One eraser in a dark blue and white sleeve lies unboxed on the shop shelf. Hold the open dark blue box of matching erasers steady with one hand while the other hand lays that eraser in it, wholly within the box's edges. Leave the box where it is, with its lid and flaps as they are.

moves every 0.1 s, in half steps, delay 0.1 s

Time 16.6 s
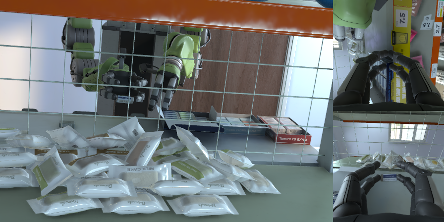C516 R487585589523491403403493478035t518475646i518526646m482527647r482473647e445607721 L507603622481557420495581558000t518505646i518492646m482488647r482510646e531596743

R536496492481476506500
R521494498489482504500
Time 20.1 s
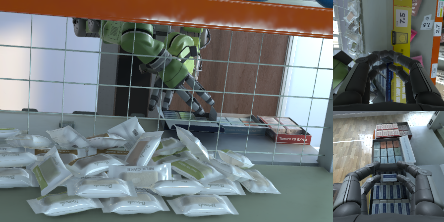C516 R537594609576564507509500400035t518475646i518526646m482527647r482473647e461552677 L507603622481557420495581558000t518505646i518492646m482488647r482508645e531597743

R503516503r500512497
R501516504
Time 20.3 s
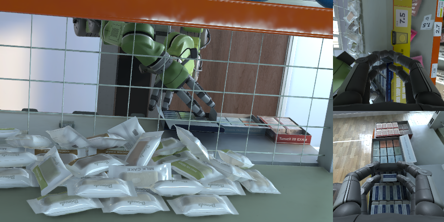C516 R537595609576564507509500400035t518475646i518526646m482527647r482473647e462552677 L507603622481557420495581558000t518505646i518492646m482488647r482508645e531597743

R499516503
R499512503
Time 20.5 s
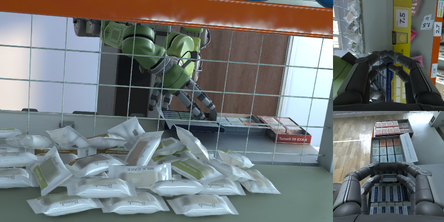C516 R538597609576564507509500400035t518475646i518526646m482527647r482473647e462553677 L507603622481557420495581558000t518505646i518492646m482488647r482508645e531597743

R499508503
R499504503
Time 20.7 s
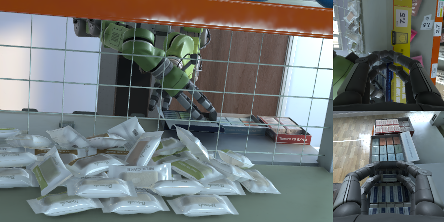C516 R538599609576564507509500400035t518475646i518526646m482527647r482473647e462554677 L507603622481557420495581558000t518505646i518492646m482488647r482508645e531597743

R499502503m500487497r500512496
hold
